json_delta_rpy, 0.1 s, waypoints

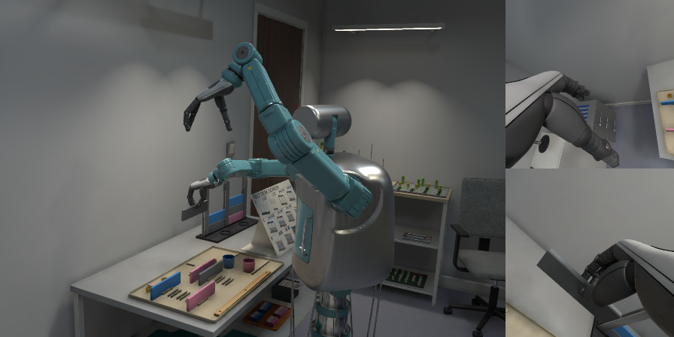R 498 -343 244, 14 -15 -98, 80 -56 20, 4, tips 17 39 122, 22 59 124, 4 58 122. L 478 184 624, 0 0 -100, -100 0 0, 96, tips 15 12 123, 21 -106 124, 4 -106 125. Base. Camera 550 1477 750, -15 -97 -18, -99 15 4

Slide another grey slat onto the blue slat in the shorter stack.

{"right": {"position": {"x": -44.3, "y": -83.4, "z": 35.2}, "rotation": {"roll": 2.0, "pitch": -1.2, "yaw": -0.6}, "grip": 0.00, "thumb": {"thumb_x": 0.9, "thumb_y": 14.7, "thumb_z": -6.0}, "index": {"index_x": -0.8, "index_y": -8.1, "index_z": -3.0}, "middle": {"middle_x": 0.5, "middle_y": -6.1, "middle_z": -2.9}}, "left": {"position": {"x": 0.4, "y": -0.3, "z": -0.1}, "rotation": {"roll": 0.0, "pitch": -0.2, "yaw": 0.0}}, "base": {"forward": 0.1, "left": 0.1, "turn_left": 0.0}}
